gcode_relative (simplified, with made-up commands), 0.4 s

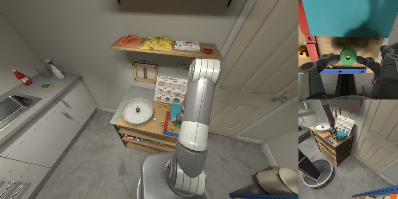R 449 -179 896, 0 -3 -100, -34 -94 3, 44, tips 0 -35 158, 30 101 174, 0 32 160, -30 96 175. Base. Camera 19 149 1759, 67 -6 -74, -9 -100 0

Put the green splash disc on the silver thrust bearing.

G91 G1 X38.4 Y71.6 Z18.9 A0.0 B0.0 C0.0 S29.3
M100 (ring) 0.0 -1.4 0.7
